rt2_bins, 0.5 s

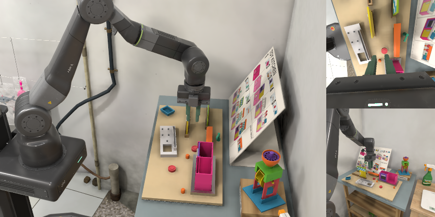R 529 224 143, 0 0 -100, 98 19 0, 20. Base. Camera 803 -1018 1090, -24 78 -58, 95 30 0

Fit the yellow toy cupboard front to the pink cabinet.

0 102 185 108 128 128 128 209 128 128 128
